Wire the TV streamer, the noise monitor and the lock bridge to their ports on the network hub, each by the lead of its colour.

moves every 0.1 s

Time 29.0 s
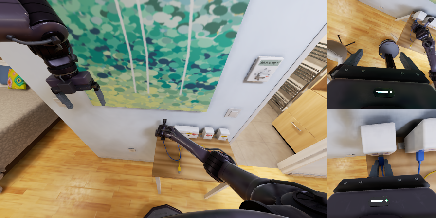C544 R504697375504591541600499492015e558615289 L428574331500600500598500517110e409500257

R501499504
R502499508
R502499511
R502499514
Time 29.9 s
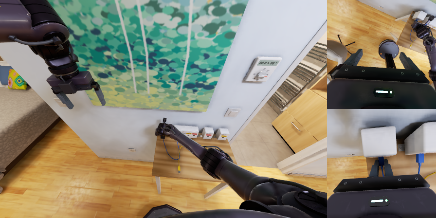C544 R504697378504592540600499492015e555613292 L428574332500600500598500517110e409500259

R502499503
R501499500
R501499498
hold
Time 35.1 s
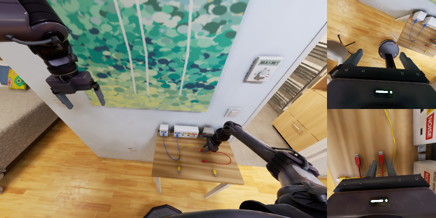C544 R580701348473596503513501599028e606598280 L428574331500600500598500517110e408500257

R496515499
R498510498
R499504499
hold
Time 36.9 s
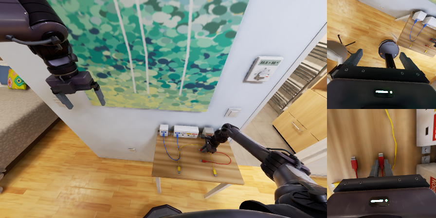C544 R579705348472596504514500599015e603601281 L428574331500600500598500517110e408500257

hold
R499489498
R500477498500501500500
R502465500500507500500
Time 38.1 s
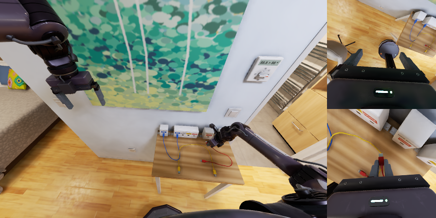C544 R587689353487596524588500548015e615597267 L428574331500600500598500517110e408500257

R511500505500536500500
R510503507500534500500
R509507510500530500500
R506511514500518500500
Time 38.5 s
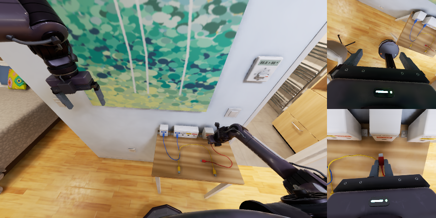C544 R592691357500596528600500499015e612602267 L428574331500600500598500517110e408500257

R503515516500507499500
R500512514
R499506509
R500502503
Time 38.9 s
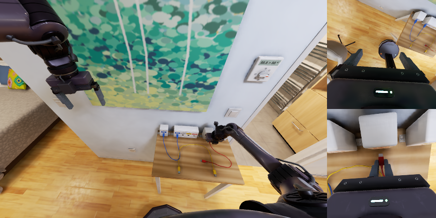C544 R593696363503596527600499492015e606605272 L428574331500600500598500517110e408500257

R500500500
hold
hold
hold
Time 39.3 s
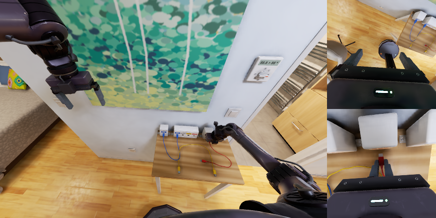C544 R593696363503596528600499492015e606605273 L428574331500600500598500517110e408500257

R500499501500501501500
R501498504
R501498505
R500499504
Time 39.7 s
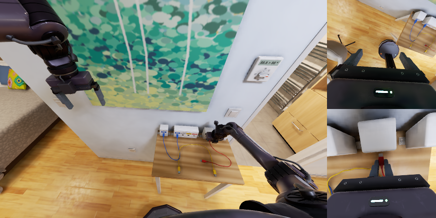C544 R594696365502596527600500492015e605605274 L428574331500600500598500517110e408500257

R500499504
R499498504
R499498504501500500500
R500498505
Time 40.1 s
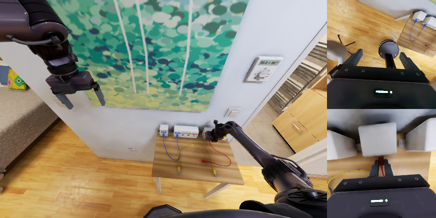C544 R594696367502596527600500492015e603605276 L428574331500600500598500517110e408500257

hold
hold
hold
R500498506
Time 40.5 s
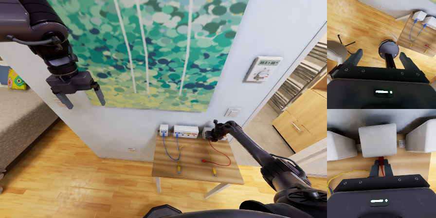C544 R594696368502596527600500492015e603605277 L428574331500600500598500517110e408500258

R500498509
R500498511
R501498512
R500498510
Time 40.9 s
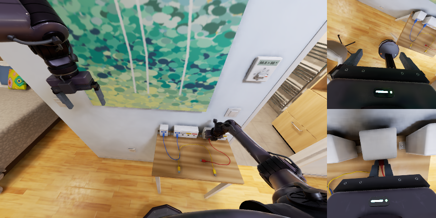C544 R594696370502596526600500492015e601605280 L428574332500600500598500517110e409500259

hold
hold
hold
R500498506
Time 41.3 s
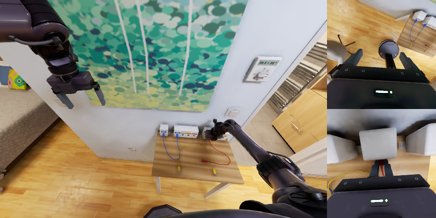C544 R594696370502597526600500492015e601605281 L428574332500600500598500517110e409500259

R500498503
R500498500
R499498498
hold
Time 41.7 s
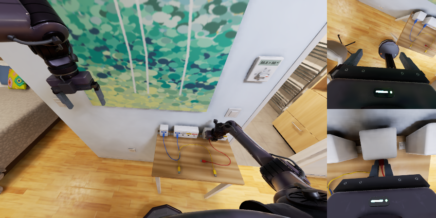C544 R594696368502596528600500492015e602605277 L428574331500600500598500517110e408500257

hold
hold
hold
R499498499
R499498500500500500513
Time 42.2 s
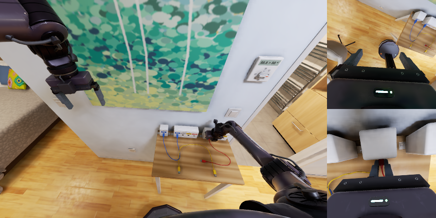C544 R594696368502596528600500492015e603605276 L428574331500600500598500517110e408500257

hold
hold
hold
hold
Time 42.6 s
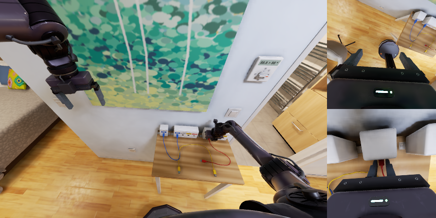C544 R594696369502596528600500492028e602605277 L428574331500600500598500517110e408500257

hold
R500497497
R499490493500498500500
R498483487500495500500
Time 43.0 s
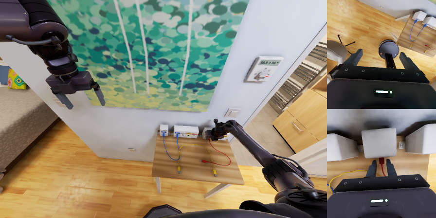C544 R594693367502596528600500494028e604604276 L428574331500600500598500517110e408500257

R495482478500484500500
R491486471500472500500
R489492469500466500500
R489497469500464500500
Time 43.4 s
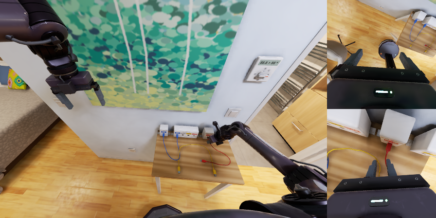C544 R590689356490596526593500536028e613599269 L428574331500600500598500517110e408500257

R489499470500464500500
R488499471500464500500
R488500471500464500500
R489500471500464500500
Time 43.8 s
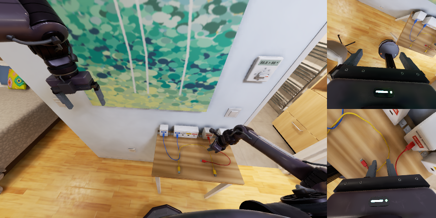C544 R585689343478596517560500580028e619593265 L428574331500600500598500517110e408500257

R489501470500466500500
R489503470500470500500
R490509472500479500500
R491512477500487500500
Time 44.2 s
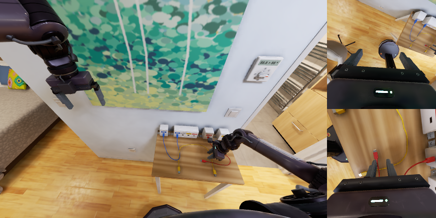C544 R581692331473596507525500597028e621590264 L428574331500600500598500517110e408500257

R494511484500494500500
R496507490
R498503494
R499500498
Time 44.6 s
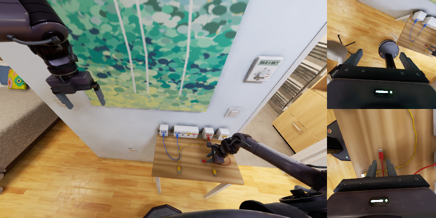C544 R580695327473596506522500598028e621590263 L428574331500600500598500517110e408500257

hold
hold
R496506500500498500500
R492513501500497500500
R491517501500497499500
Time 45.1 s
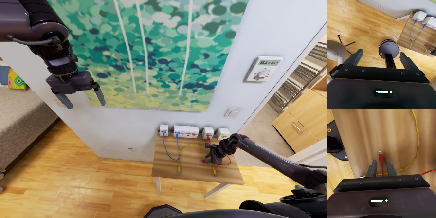C544 R578699328473596505519500598028e619593264 L428574331500600500598500517110e408500257

R494518500
R496514500
R499509499
R499505498
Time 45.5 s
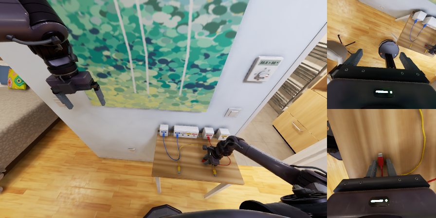C544 R577705328473596505518500598028e616597265 L428574331500600500598500517110e408500257

hold
R500499499
R500498499500500500472
hold
hold
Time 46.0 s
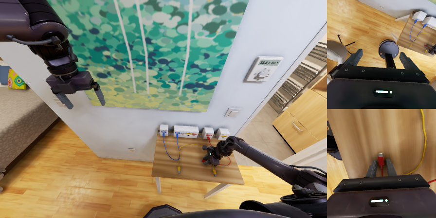C544 R577705328473596505518500598027e615598265 L428574331500600500598500517110e408500257

hold
hold
hold
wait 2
R500489499
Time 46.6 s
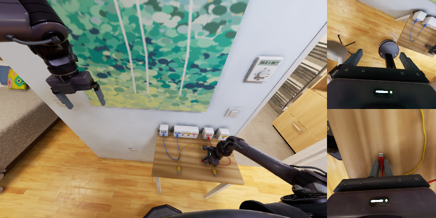C544 R577705328473596505518500598015e615598265 L428574331500600500598500517110e408500257

R499477500500501500500
R497466503500507500500
R495461508500514500500e511482499
R492471515500524500500
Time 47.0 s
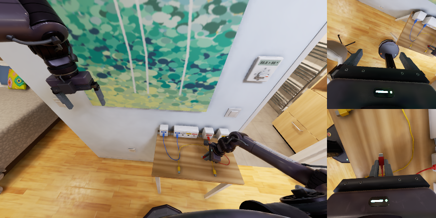C544 R576692330474596508529500596015e620591264 L428574331500600500598500517110e408500257

R490487521500532500500
R488497523500536501500
R488498524500537500500
R489499524500537500500
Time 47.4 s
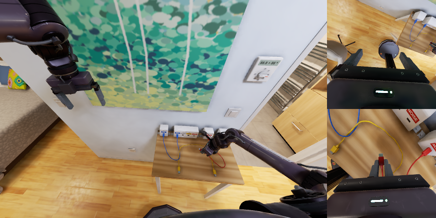C544 R571689341481596520573500568015e617596264 L428574331500600500598500517110e408500257

R489499523501536500500
R489499523501536500500
R489499523500536500500
R490503525500533500500
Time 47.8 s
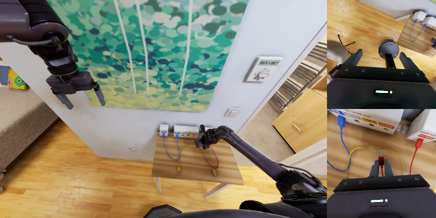C544 R567689352494596527598500519015e608605268 L428574331500600500598500517110e408500257

R491508526500528499500
R496512524500517499500
R499514520
R501511515
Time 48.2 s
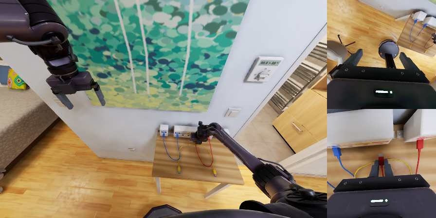C544 R565695362503596527600499492015e597611275 L428574331500600500598500517110e409500257

R501506509
R501502503
R500500500
hold
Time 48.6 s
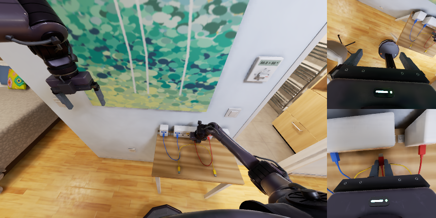C544 R565697365503596527600500492015e595611277 L428574331500600500598500517110e408500257

hold
hold
R501498502500500501500
R502498505500501501500
R501499505
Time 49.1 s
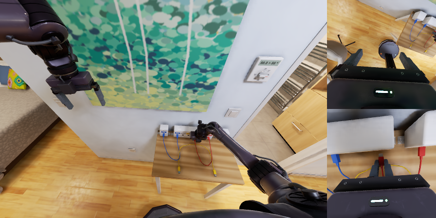C544 R566696367502596527600500492015e595611278 L428574331500600500598500517110e408500257

R500499505
R500499505
R500499504
R500499504
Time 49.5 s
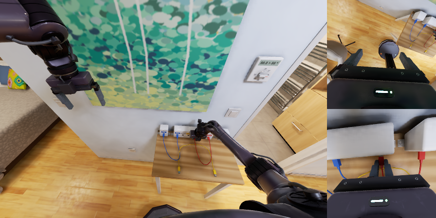C544 R566696369502596527600500492015e593610280 L428574331500600500598500517110e408500257

R501499505
hold
hold
hold
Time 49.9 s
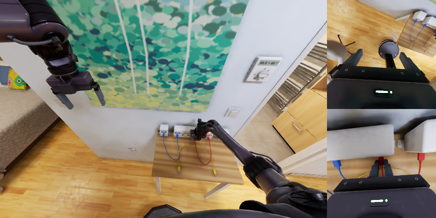C544 R566696370502596527600500492015e592610282 L428574331500600500598500517110e409500258

hold
R501499506
R501499509
R501499511
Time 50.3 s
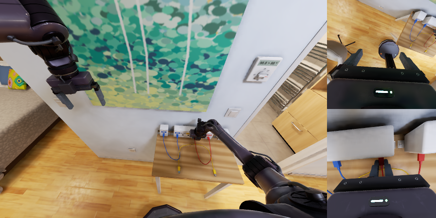C544 R566696371502597526600500492015e592610283 L428574332500600500598500517110e409500258

R501499513
R501499512
hold
hold
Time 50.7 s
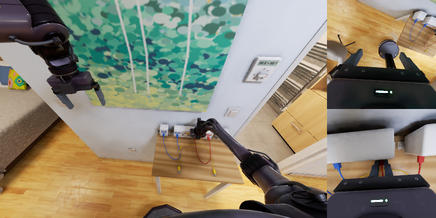C544 R566697373502597525600500492015e590610285 L428574332500600500598500517110e409500259

R501499506
R500499503
R500499500
R500499498
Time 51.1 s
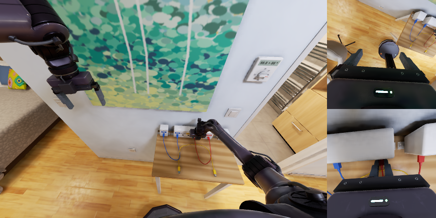C544 R566696371502596527600500492015e591610282 L428574332500600500598500517110e409500258

hold
hold
hold
R499499500500500500513
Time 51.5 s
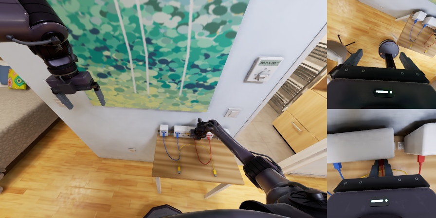C544 R566697371502596527600500492015e592610281 L428574331500600500598500517110e408500257

hold
hold
hold
R500497498
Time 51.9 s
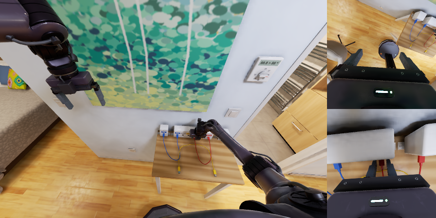C544 R566696371502596527600500492028e592610281 L428574331500600500598500517110e408500257

R500490495501501500500
R501483490501504500500
R504482483500516500500
R507484478501528500500
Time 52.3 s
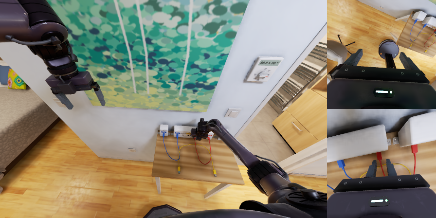C544 R567690366507596527597501475028e595611277 L428574331500600500598500517110e408500257

R507491477501533499500e497511485
R508497479501535499500e491512488
R508499480501537499500e486514488
R508500479501537498500
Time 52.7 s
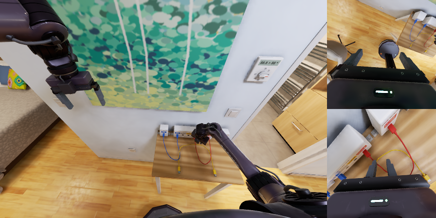C544 R571688357521595521570500428028e592617269 L428574331500600500598500517110e408500257

R509500480501536498500
R509499479501536498500
R509499479501536498500
R508499479500536498500
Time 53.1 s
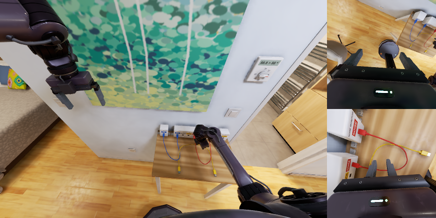C544 R575689348532594507521500402028e583623263 L428574331500600500598500517110e408500257

R508500479500536498500
R508500480500536498500
R509499480499536498500
R509499480499536498500
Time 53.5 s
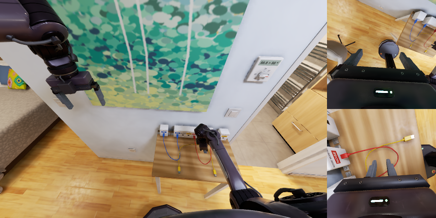C544 R579688340533594487465499406028e576626260 L428574331500600500598500517110e409500257

R509499480499536498500
R509499479499536498500
R509500479498536498500
R509500480498536498500e497501499
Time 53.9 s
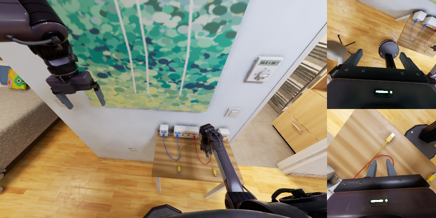C544 R583689331523592469421499439028e571627258 L428574331500600500598500517110e409500257

R509499480498536498500e500501498
R509499479498535499500e500500498
R509502478498533499500e499500496
R509506477499530499500
